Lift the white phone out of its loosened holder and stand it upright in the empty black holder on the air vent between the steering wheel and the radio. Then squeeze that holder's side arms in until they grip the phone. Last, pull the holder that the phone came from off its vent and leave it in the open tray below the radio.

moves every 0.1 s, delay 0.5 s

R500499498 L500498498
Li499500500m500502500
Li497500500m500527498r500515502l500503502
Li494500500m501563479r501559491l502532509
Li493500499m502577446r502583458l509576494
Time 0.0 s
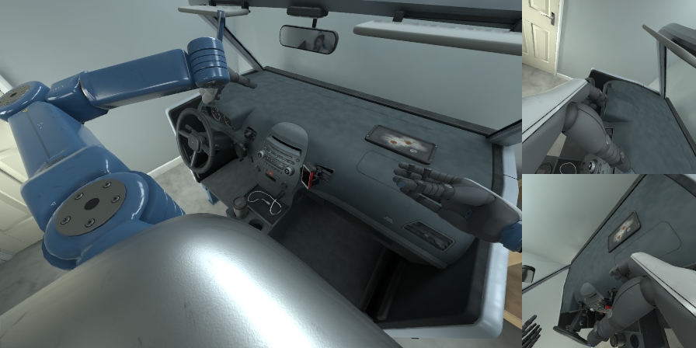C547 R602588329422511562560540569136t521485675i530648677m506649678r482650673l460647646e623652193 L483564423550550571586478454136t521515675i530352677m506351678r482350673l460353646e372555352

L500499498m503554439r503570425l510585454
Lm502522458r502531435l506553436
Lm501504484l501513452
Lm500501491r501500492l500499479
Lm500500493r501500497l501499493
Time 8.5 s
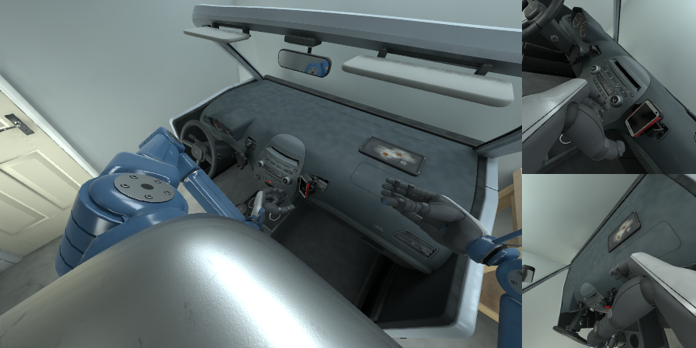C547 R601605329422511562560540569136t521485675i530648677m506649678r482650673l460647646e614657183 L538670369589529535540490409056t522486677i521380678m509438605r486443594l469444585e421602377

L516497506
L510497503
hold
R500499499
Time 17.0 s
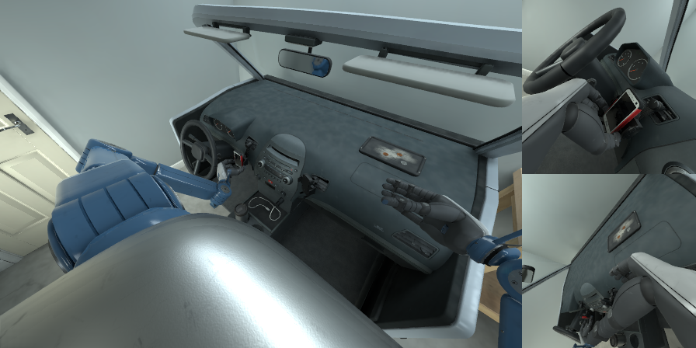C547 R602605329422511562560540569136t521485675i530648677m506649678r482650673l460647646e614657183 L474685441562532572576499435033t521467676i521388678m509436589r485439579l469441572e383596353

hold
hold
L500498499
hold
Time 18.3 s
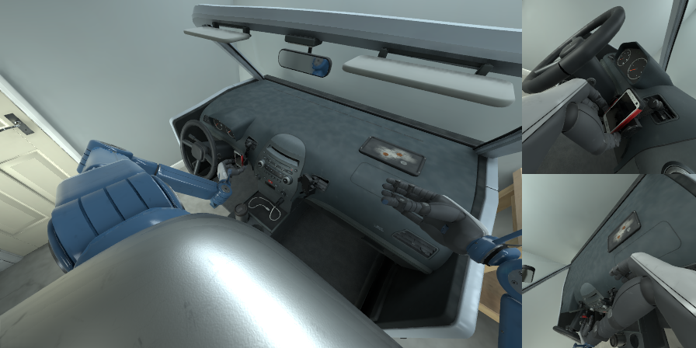C547 R602605329422511562560540569136t521485675i530648677m506649678r482650673l460647646e614657183 L475686442562532572576499435033t521467676i521388678m509436589r485439579l469441572e384597353

hold
hold
hold
hold
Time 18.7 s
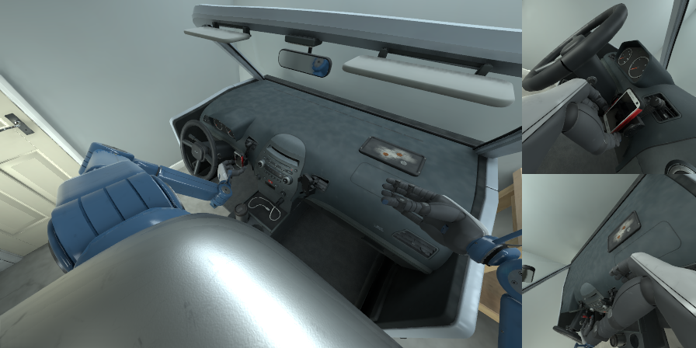C547 R602605329422511562560540569136t521485675i530648677m506649678r482650673l460647646e614657183 L475688442562531572576500435033t522466676i522388678m509436589r485439579l469441572e384598353

Lt503480495i502520497
L500497499t500495500i500505500
Lt500501500i500499500
hold
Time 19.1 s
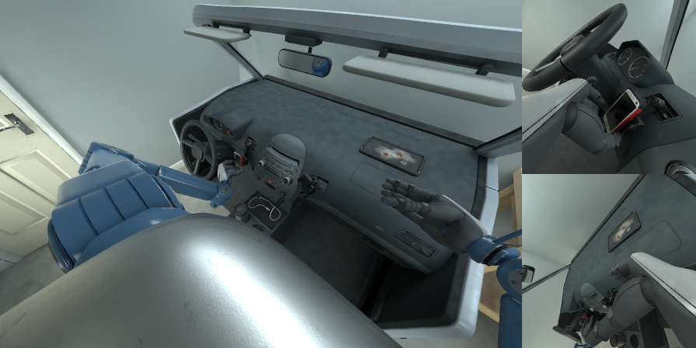C547 R602605329422511562560540569136t521485675i530648677m506649678r482650673l460647646e614657183 L475687442562532572576499435033t522467676i521388678m509436589r485439579l469441572e384598353

Lt501500500
Lt501500500i501500500
Lt501503500i500497500
Lt501511500i500492500m500501506r500502505l501502504
L500498499t500518500i500489500m500501508l500502504
L500497499t500517500i500490500m499500508r501504506l501503508
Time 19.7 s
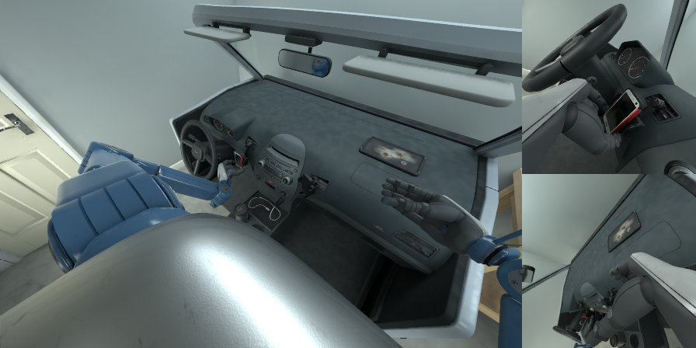C547 R602605329422511562560540569136t521485675i530648677m506649678r482650673l460647646e614657183 L475687442562532572576499435036t521469676i521386678m509436589r485439579l469441572e384598353

L499495499t500514500i500491500m499500508r500501507l500501505
L499493499501499499500t500511500i500491500m500501507r500501506l501500504
L500491499503498497500t500511500i500490500m500501506r500500506l501500502
L501490499505497496500t500509500i500491500r500500503l501500502
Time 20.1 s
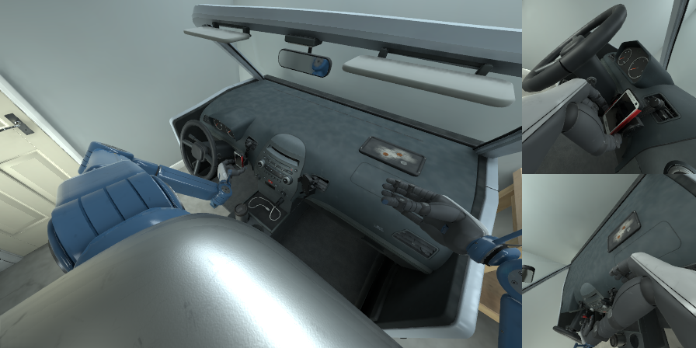C547 R602606329422511562560540569136t521485675i530648677m506649678r482650673l460647646e614657183 L475687442562532572576499435046t522476677i521380678m510437593r486441582l469442575e384598353

L502490499507496495500t500506500i500495500r500500503l500500502
L503490499508495495500i500499500l500500502
L503490499508494494500i500502500
L503490499507495494500i500503500l501501501
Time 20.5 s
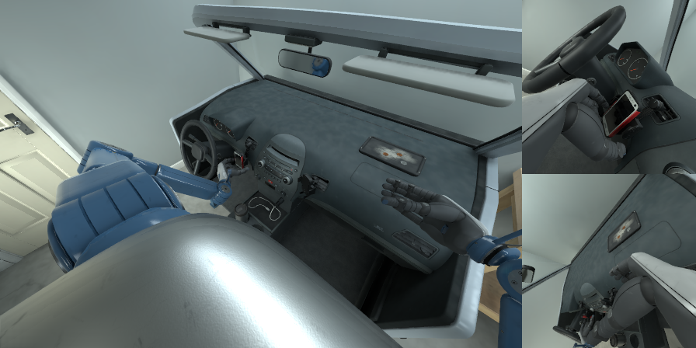C547 R602605329422511562560540569136t521485675i530648677m506649678r482650673l460647646e614657183 L475685442561530573577499436070t521494677i521368678m509438603r486443590l469444581e383597353

L502491499506496495500i500503500
L502493498505496496500i500502500
L501495498
hold
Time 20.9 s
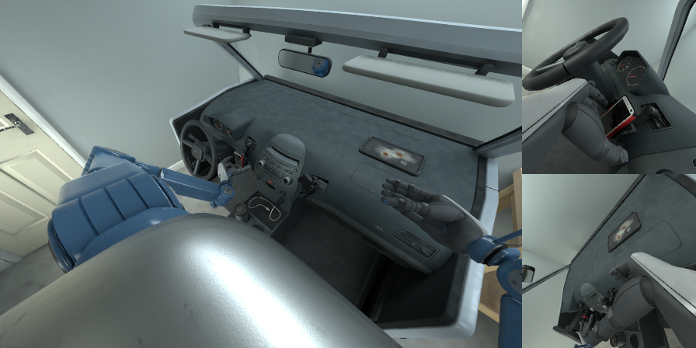C547 R602605329422511562560540569136t521485675i530648677m506649678r482650673l460647646e614657183 L475681443558519579580500441081t521502677i521361678m509438605r486443594l469444584e385604351

hold
hold
Lt500497500i500503500
Lt500495500i500505500
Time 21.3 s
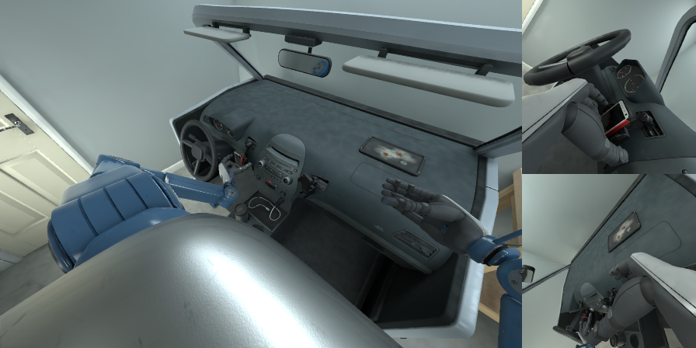C547 R602605329422511562560540569136t521485675i530648677m506649678r482650673l460647646e614657183 L476678443554510584584499446080t521502677i521365678m509438605r486443594l470445584e387609349

Lt500495500
Lt500495500i500505500
Lt500496500i500505500
Lt500496500i500499500
Lt500496500i500499500
Lt500496500
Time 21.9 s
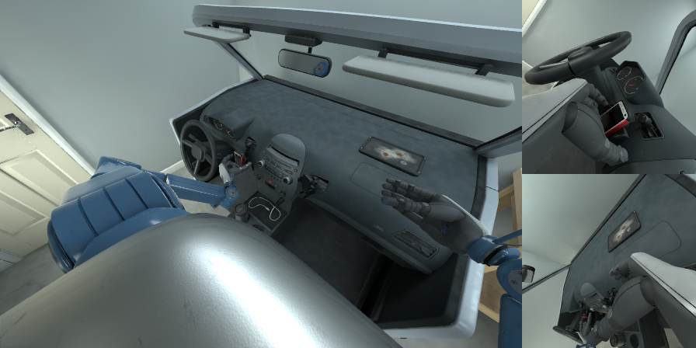C547 R602605329422511562560540569136t521485675i530648677m506649678r482650673l460647646e614657183 L476677443554509584584499446074t522498677i521369678m509438605r486443594l470445584e387609349

Lt500496500
Lt500496500
Lt500496500
Lt500501500
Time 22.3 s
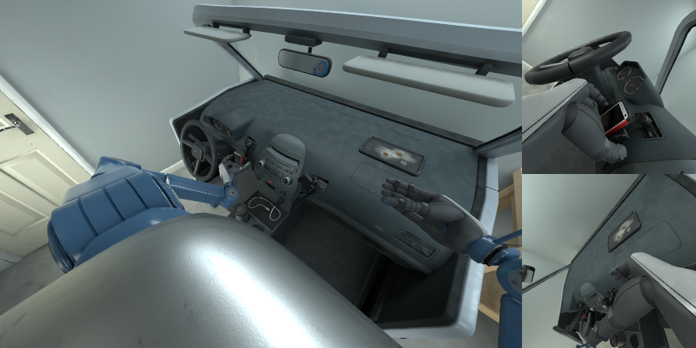C547 R602605329422511562560540569136t521485675i530648677m506649678r482650673l460647646e614657183 L476677443554509584584499446067t522492677i521370678m509438605r486443594l470445584e387609349

Lt500484500i501518501m500500498r500500498l500500499
Lt501465496i502537498m500500495r500500496l501500496
Lt503451491i504550494r500500496
Lm500500495r500500496l501499496
Lt504452485i505547487m500500496r500500496l501499496
Lt504452485i505548487m500500496r500500496
Lt504452485m500500496r500499496l500499497
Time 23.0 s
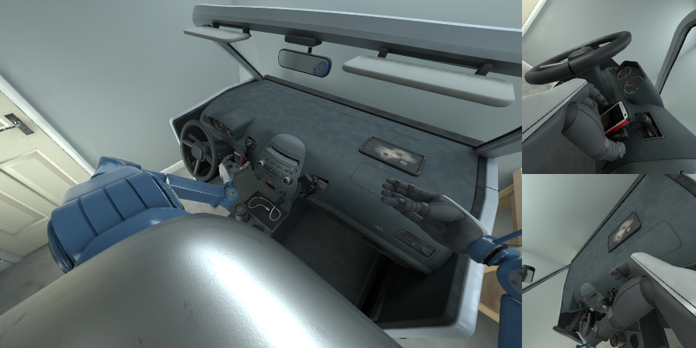C547 R602606329422511562560540569136t521485675i530648677m506649678r482650673l460647646e614657183 L476677443554509584584499446054t522483677i522377679m509438604r486443593l470445584e387609349

L500498499501500500500m500500496r500499496l500499497
L500497499m500500496r499499496l500499497
Lm500500496r499499496l500499497
hold
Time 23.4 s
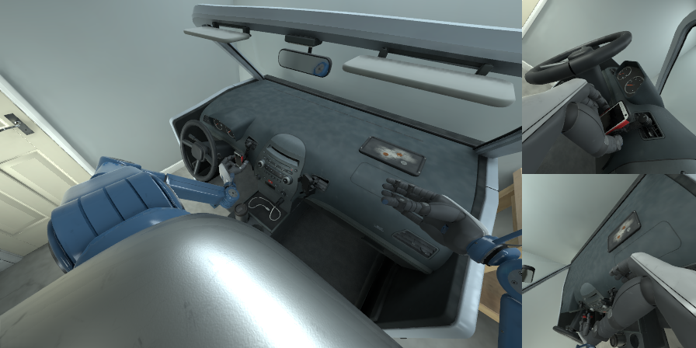C547 R602605329422511562560540569136t521485675i530648677m506649678r482650673l460647646e614657183 L476678443554509584584498446041t522474676i522386678m509438597r486443587l470444578e387609349

Lm500498498r500498498l500499498
hold
hold
Lt505452485m500500499r499498499l500499500
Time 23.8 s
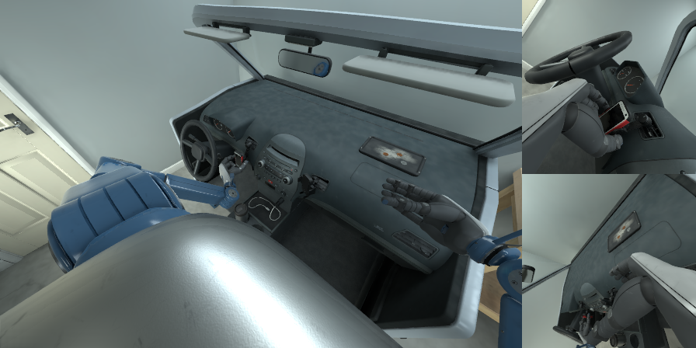C547 R602605329422511562560540569136t521485675i530648677m506649678r482650673l460647646e614657183 L476678443554509583584498446040t522473677i523386679m509438592r486442582l470442574e387609349

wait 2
Lt502475495i501526496
L500497498t500500499i500501500m500500501r500501500l500501500
Lt500501500i500499500
hold
Lt501500500i501500500l501500500
Li501500500
L501498496500497500500t501504500i501496500r500500501l501500501
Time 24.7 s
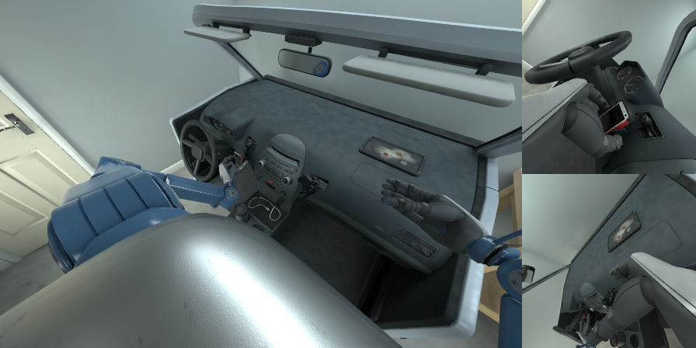C547 R602605329422511562560540569136t521485675i530648677m506649678r482650673l460647646e614657182 L476677443554509583584498446042t521474677i522385678m509436589r485439579l468440572e387608349

L501498495500494500500t501510500i500492500m500501507r500501502l500501502
L502499493500491500500t500514500i499487499m500501508r500502509l501503507
L502499493500490500500t500513500i499489499m500500508r500501507l501502505
L502499491500490500500t500511500i499491500m500500508r500501505l502502508
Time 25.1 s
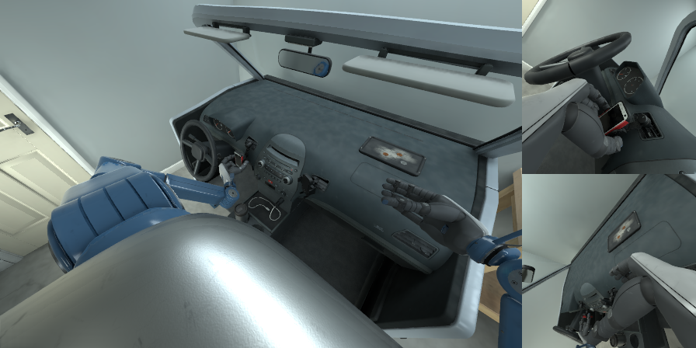C547 R602606329422511562560540569136t521485675i530648677m506649678r482650673l460647646e614657183 L476677443554509584584499446046t521477676i523383679m509436590r486440580l468441572e387609349

L502498487500490500500t500509500i499492500m500501507r500500503
L500497473500493500500t499509500i499492500m500501505r500500503l501501505e504511495
L499496460499498500500t500506500i500496500r500500503e496501495
L503492450497504501500t500503500m500500501r500500503e487489496
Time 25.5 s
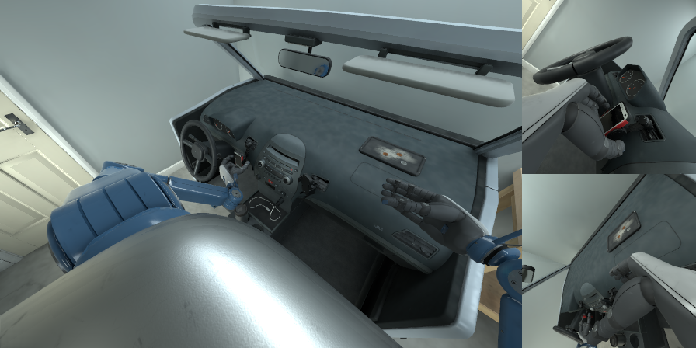C547 R602606329422511562560540569136t521485675i530648677m506649678r482650673l460647646e614657183 L475677441545510589589499455065t522490677i522370678m509437598r486442587l469444578e389614347

L510489447494508502500i500502500r500500503e485484497
L519487447493511503500i500503500e488484500
L527486451494512503500i500503500e493489501
L534485456495513502500i500502500
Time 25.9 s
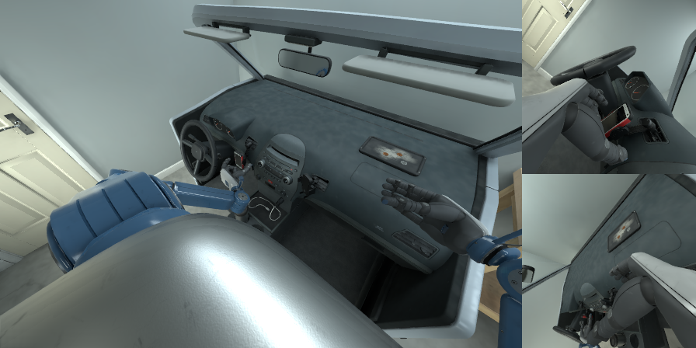C547 R602605329422511562560540569136t521485675i530648677m506649678r482650673l460647646e614657183 L475677431536511593593498464081t521501677i521360678m509438605r486442591l470445584e390618345

L539485460495514502500i500502500
L542485462495514502500
L543485463495514501500
L544486464495514501500e508509502
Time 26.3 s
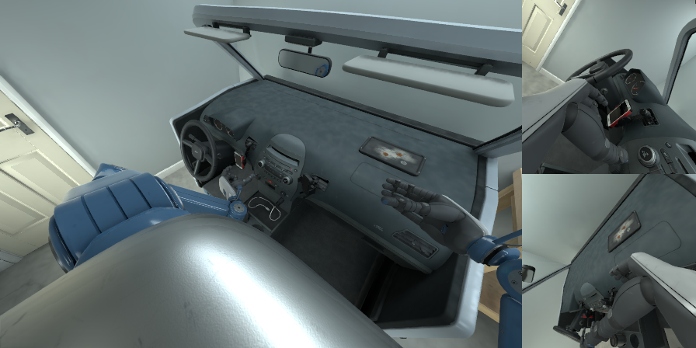C547 R602605329422511562560540569136t521485675i530648677m506649678r482650673l460647646e614657183 L482673410547522586588498452080t521502677i522363678m509438605r486443594l470445584e385612345

L545487465495514501500e511511503
L547488467495513502500e514516502
L548489468495513502500e517519500
L549491469495514501500e519520500
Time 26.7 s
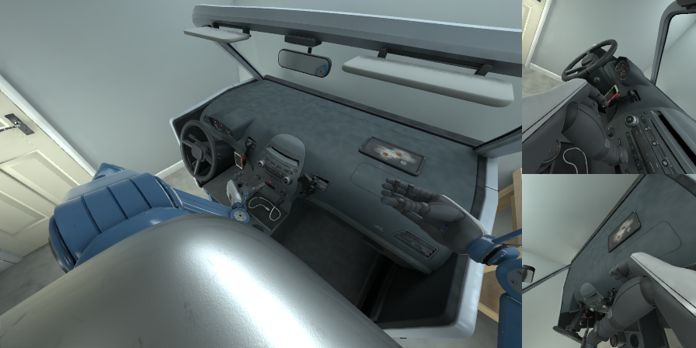C547 R602606329422511562560540569136t521485675i530648677m506649678r482650673l460647646e614657183 L499667394560530574578496438079t521502677i522365678m509438605r486443594l470445584e386613344

L550491471495514501500e522521501
L551492477496512501500e526524502
L550492485497510500500e531523504
L547494499497507500500
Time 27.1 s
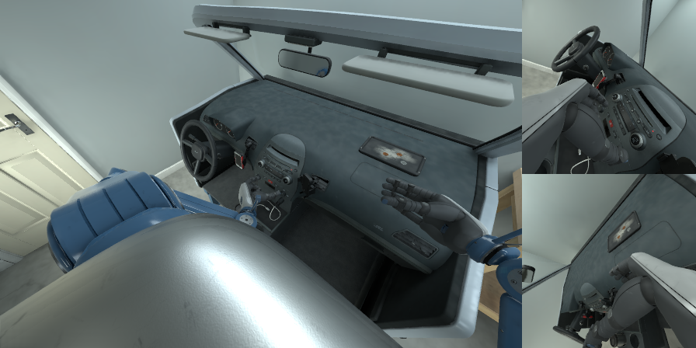C547 R602606329422511562560540569136t521485675i530648677m506649678r482650673l460647646e614657183 L518663380571537560567493426079t521502677i522365678m509438605r486443594l470445584e392620344

L542495512
L534496518500502500500
L528497516
L522497513
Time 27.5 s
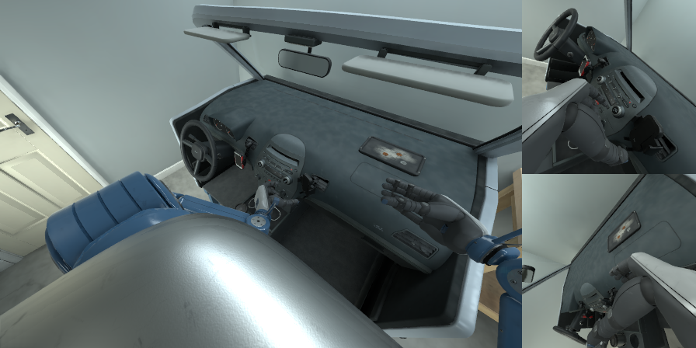C547 R602605329422511562560540569136t521485675i530648677m506649678r482650673l460647646e614657183 L539661371578542547555489417079t521502677i522365678m509438605r486443594l470445584e402631345

L517497510
L509497505
L503499501
hold
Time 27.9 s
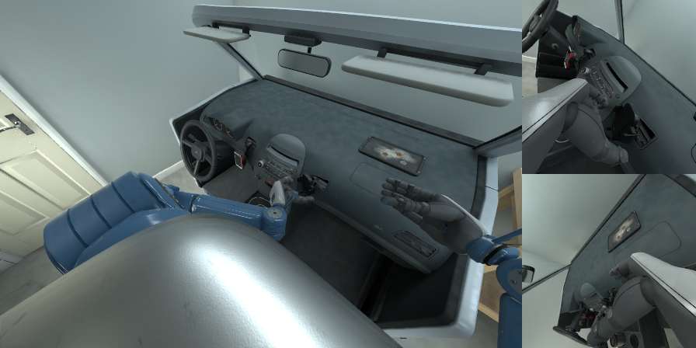C547 R601606329422511562560540569136t521485675i530648677m506649678r482650673l460647646e613657183 L554660376579542544553488416079t521502677i522365678m509438605r486443594l470445584e414637346

hold
hold
hold
L500500499
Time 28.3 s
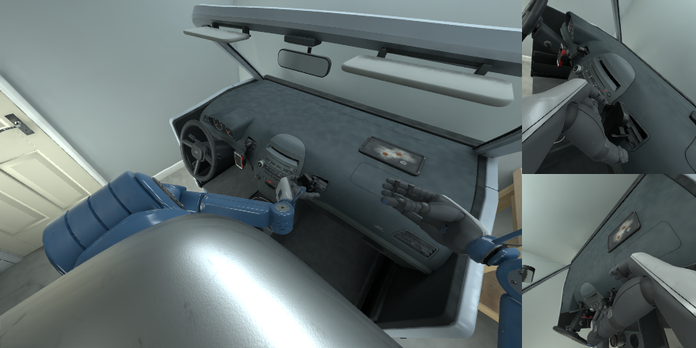C547 R601605329422511562560540569136t521485675i530648677m506649678r482650673l460647646e613657183 L558659379579542543552488416079t521502677i522365678m509438605r486443594l470445584e418639347

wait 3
Lt500496500i500504500
Lt500495500i500505500
Lt500495500i500501500
L500499498t500495500i500499500
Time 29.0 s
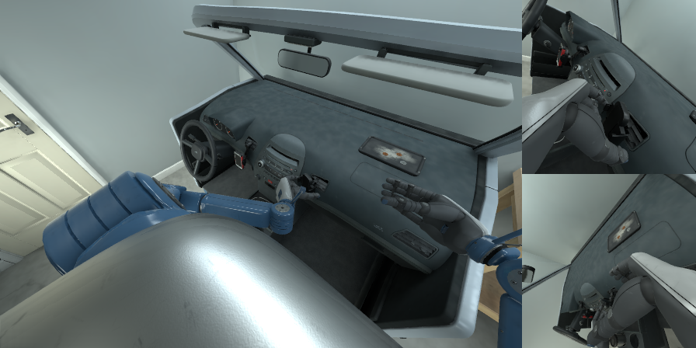C547 R601606329422511562560540569136t521485675i530648677m506649678r482650673l460647646e613657183 L558660379580542543552488416079t521502677i522365678m509438605r486443594l470445584e418639347

Lt500495500
Lt500495500
Lt500495500
Lt500496500
Lt500496500
Lt500496500
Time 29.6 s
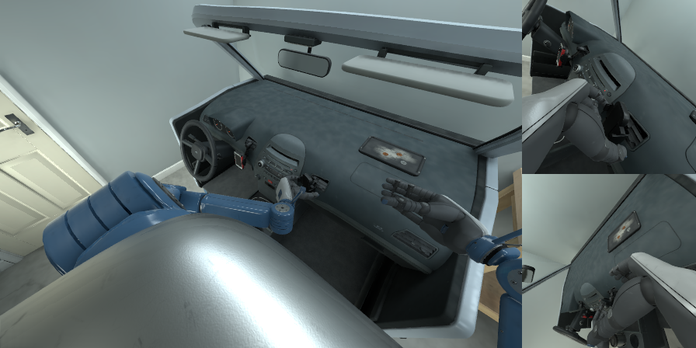C547 R601605329422511562560540569136t521485675i530648677m506649678r482650673l460647646e613657183 L558660379580542543552488416070t522493677i522365678m509438605r486443594l470445584e418639347

Lt500496500
Lt500497500
Lt500497500
Lt500497500
hold
Lt500493500i500511502r500500499
Lt501474497i501531501m500500496r500500496l500499497
Lt503457492i503548497l501499496
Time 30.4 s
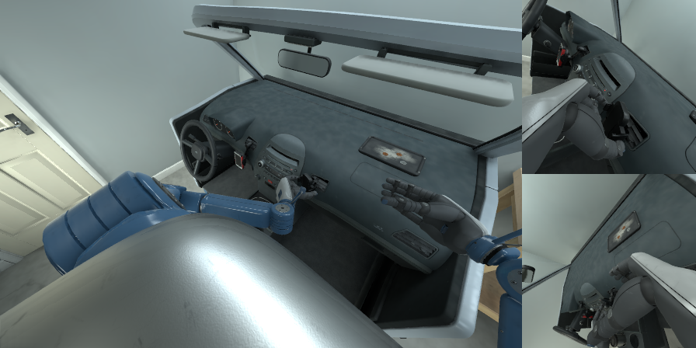C547 R601606329422511562560540569136t521485675i530648677m506649678r482650673l460647646e613657183 L558660379580542543552488416062t522485677i522365678m509438605r486443594l470445584e418639347

Lt503458489i503545494m500500495r500500496
Lt503457486i504544488m500500495r500500496l501499496
Lt503457486i504547487r500500496
Lt504457485m500500496r500499496l501499497
Lm500500496r500499496l500499497
Li506547487m500500496r500499496l500499497
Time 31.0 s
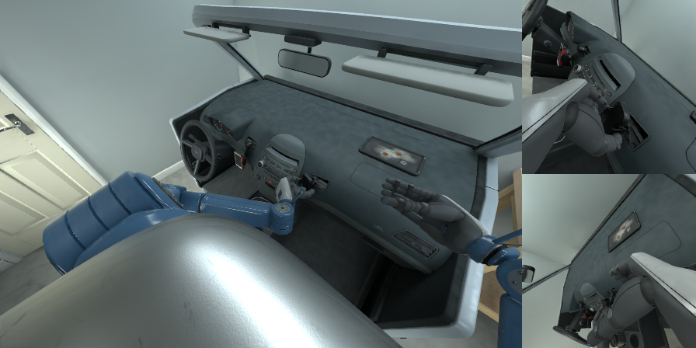C547 R601606329422511562560540569136t521485675i530648677m506649678r482650673l460647646e613657183 L558660379579542544553488416033t523466675i522386679m509438601r486443590l470444581e418639347

L498499497m500500496r500499496l500499497
L496499495m500499496l500499497
L494499492r499498498
L492499489
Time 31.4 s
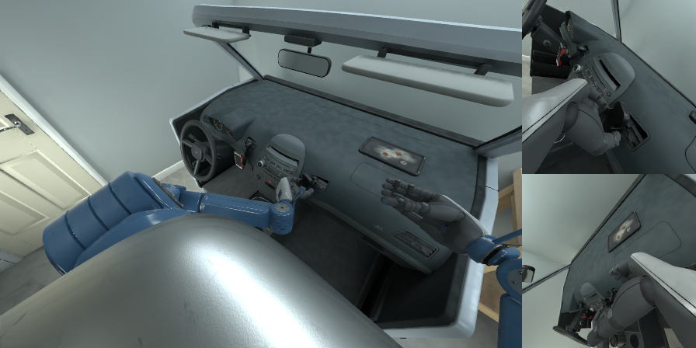C547 R601605329422511562560540569136t521485675i530648677m506649678r482650673l460647646e614657183 L558660379580542543552488415032t521465676i520386679m509438596r486442585l470443577e418638347

L488498487t504456484m500499499r499498498e494498499
L487499486
L486499484
L485500482
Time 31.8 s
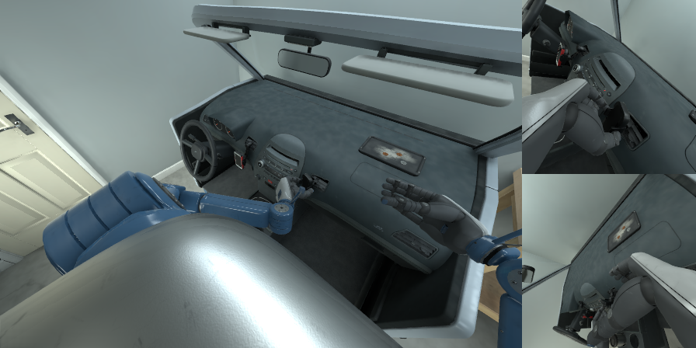C547 R601606329422511562560540569136t521485675i530648677m506649678r482650673l460647646e613657183 L558660379580542543552488415032t522465676i521386679m509437591r486441581l469441573e416638347

L488500485
L493499492
hold
hold
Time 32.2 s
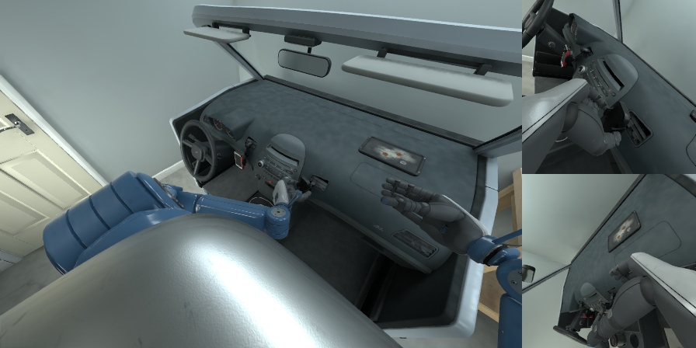C547 R601605329422511562560540569136t521485675i530648677m506649678r482650673l460647646e614657183 L553660374580542543552488416033t522466676i521387678m509436589r485439579l469441572e413637346

Lt503455484
L494502498500499502500
L484507495500497505500
L472513492500495510500
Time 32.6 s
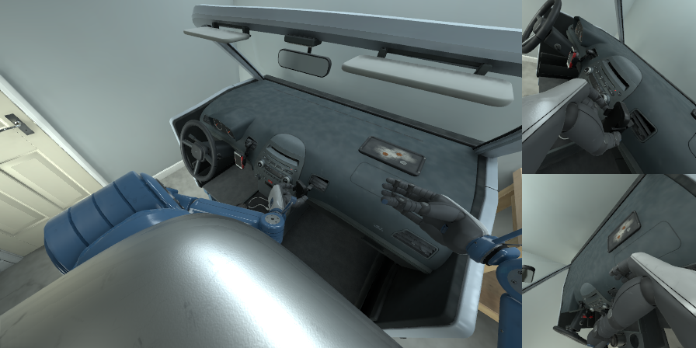C547 R602605329422511562560540569136t521485675i530648677m506649678r482650673l460647646e614657183 L549660369579542543552488416033t522466676i521387678m509436589r485439579l469441572e410637344

L463519491500493514500
L459525496499492515500e488501488
L460529504498492515500e484507476
L464533513496492514500e483513464
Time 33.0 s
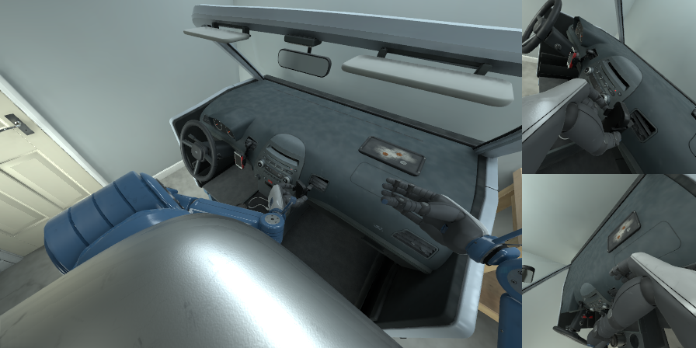C547 R601606329422511562560540569136t521485675i530648677m506649678r482650673l460647646e613657183 L547661369578544544553489416033t522466676i521387678m509436589r485439579l469441572e409637343

L467536520494493513500e486516459
L470536524493493512500e491519457
L471536526493493512500e497518464
L474536527494493511500e504518469
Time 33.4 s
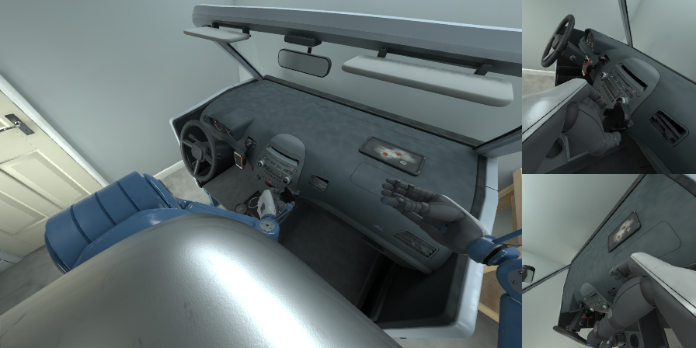C547 R601605329422511562560540569136t521485675i530648677m506649678r482650673l460647646e614657183 L532671367565558550562499421033t521466676i521387678m509436589r485439579l469441572e403637338

L477537528494493511500e510520472
L484538527494494510500e516521477
L491537525495496508500e520518488
L498536524496498507500e525520488
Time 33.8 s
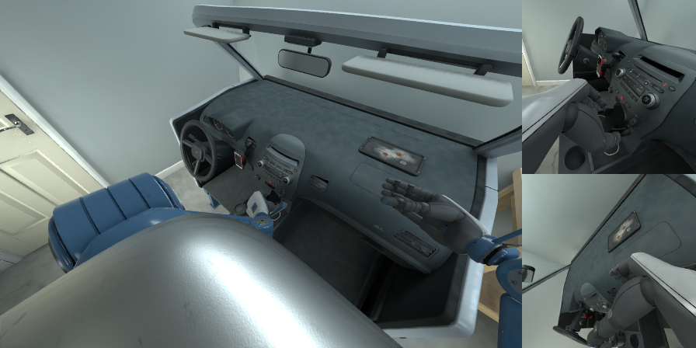C547 R602605329422511562560540569136t521485675i530648677m506649678r482650673l460647646e614657183 L518686376548573549568504427033t521466676i521387678m509436589r485439579l469441572e398643322

L502535523497499506500e527519492
L505533521497499505500e527515499
L506530517497500504500t503456484e527516494
L506528512498500503500e526516488
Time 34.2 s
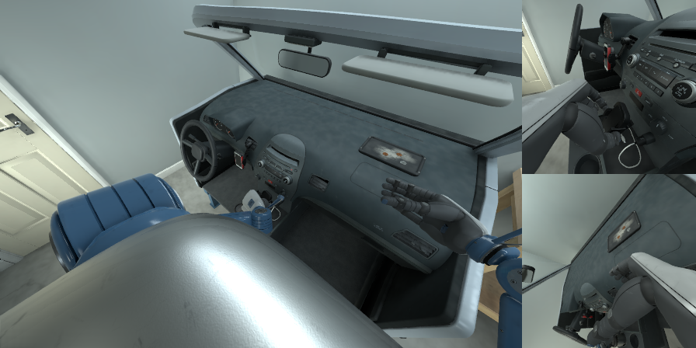C547 R602606329422511562560540569136t521485675i530648677m506649678r482650673l460647646e614657183 L509703388534583545573507432033t521466676i521387678m509436589r485439579l469441572e403650314

L504525507499500503500e521513491
L503522504500500502500e516507498
L503519503499500501500e513505502
L503514501499500501500
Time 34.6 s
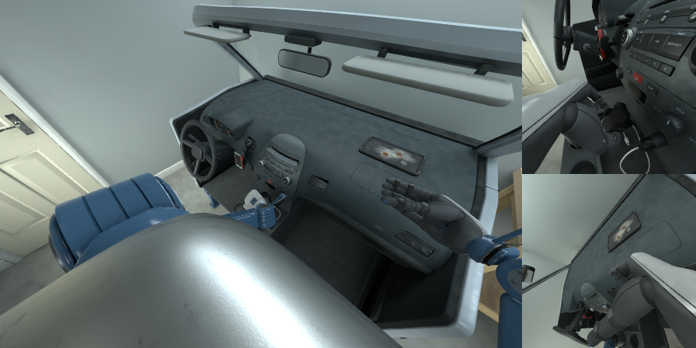C547 R602606329422511562560540569136t521485675i530648677m506649678r482650673l460647646e614657183 L510718397526588540573509432033t521466676i521387678m509436589r485439579l469441572e412656311

L501506500
hold
hold
L500498499
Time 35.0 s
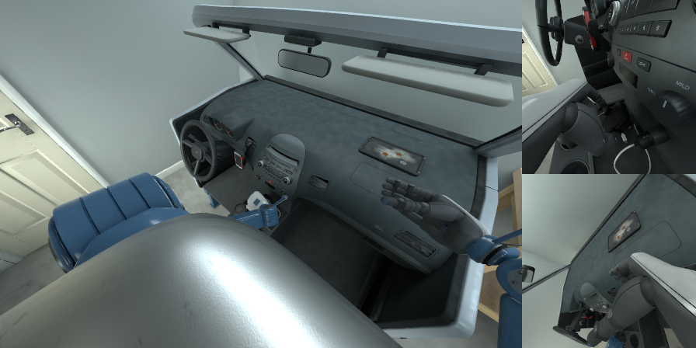C547 R601606329422511562560540569136t521485675i530648677m506649678r482650673l460647646e613657183 L511729400523589538573510432033t521466676i521387678m509436589r485439579l469441572e419660309

hold
hold
L500501499
L500503499
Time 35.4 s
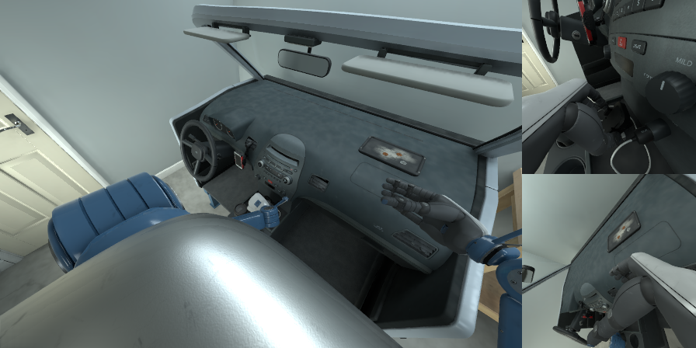C547 R601606329422511562560540569136t521485675i530648677m506649678r482650673l460647646e614657183 L512732400522590537573510432033t521466676i521387678m509436589r485439579l469441572e420660309

L500503499
L499503500
L499503500
L500504499
L500499499
hold
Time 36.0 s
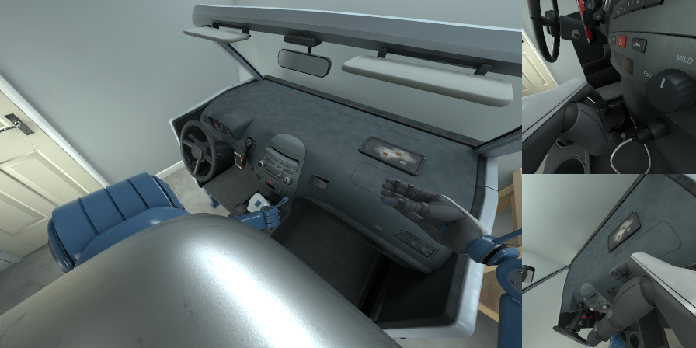C547 R601606329422511562560540569136t521485675i530648677m506649678r482650673l460647646e613657183 L512733400523590537573510432033t521466676i521387678m509436589r485439579l469441572e420661309

hold
hold
hold
hold
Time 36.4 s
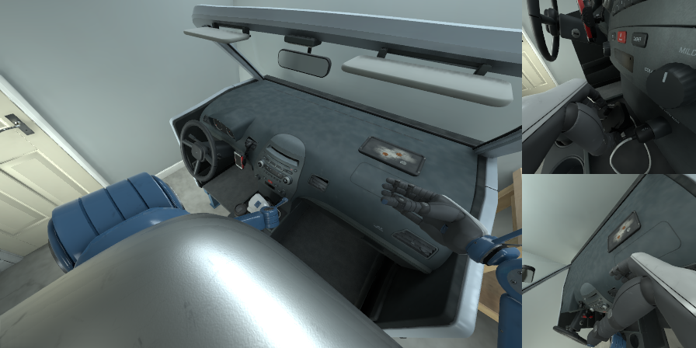C547 R601606329422511562560540569136t521485675i530648677m506649678r482650673l460647646e614657183 L512734400523590538573510432033t521466676i521387678m509436589r485439579l469441572e420661309

Lt501468491i504533493
L500498499t500491498i501510499
Lt500501500i500499500
hold
Lt501500500
L499497499t501500500i500501500
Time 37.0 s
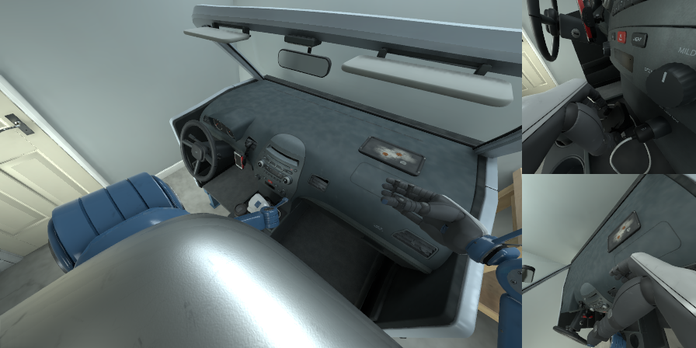C547 R601606329422511562560540569136t521485675i530648677m506649678r482650673l460647646e614657183 L512734400523590537573510432033t521466676i521387678m509436589r485439579l469441572e420661308

L498491497t500502500i500498500
L498484495t500508500i500494500m500501505r500501502l500501502
L497478493t501516500i501489500m500502510r500503509l501503508
L496474490t501517500i501490500m500503511r500501507l500501506
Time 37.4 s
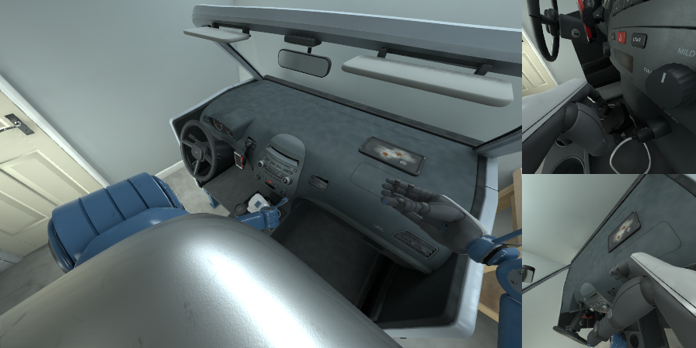C547 R601606329422511562560540569136t521485675i530648677m506649678r482650673l460647646e614657183 L512734400522590537573510432038t521469676i521385678m509436589r485439579l469441572e420661308

L493468485t500514500i500491500m500500508r500501504l501501503
L492463481t500511500i500492500m500500506r500500503l500500502e489499486
L489460477i500495500l501500503e490501476
L488459475i500499500m500500503r500500503l500499504e490501475
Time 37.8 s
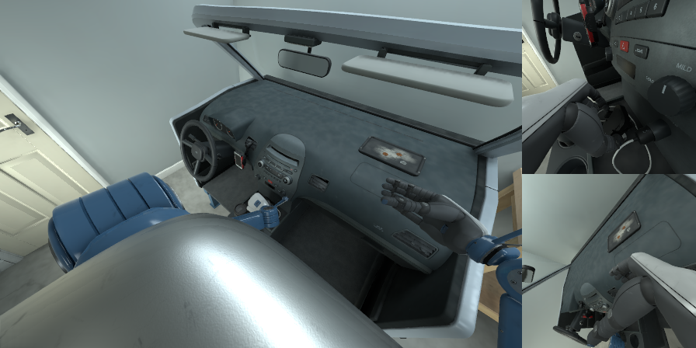C547 R601606329422511562560540569136t521485675i530648677m506649678r482650673l460647646e613657183 L511728399523590538573510432048t521477676i521378678m509437594r486441583l469443575e418660308

L488458474t500501500i500502500r500500503l501500502e493503469
L488459475r500500503l500500502e499506462
L489462476i500503499l501501501e503507460
L490465479r500501502l501501501e506506463
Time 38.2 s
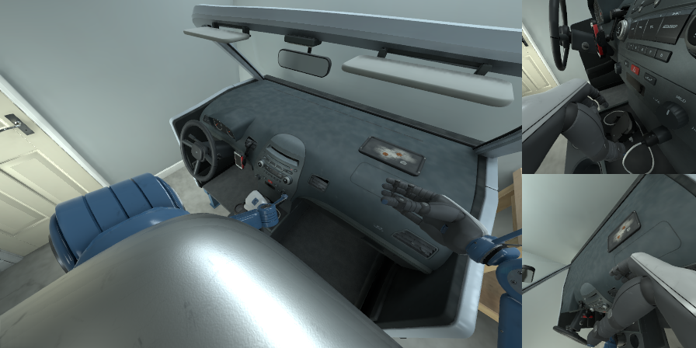C547 R601606329422511562560540569136t521485675i530648677m506649678r482650673l460647646e614657183 L507714392523590537572510432069t522494676i521367678m509438604r486442589l469443580e412659302

L492473484i500503500l501501501e509506468
L494481489e507504479
L496491494l500500501
L499496498
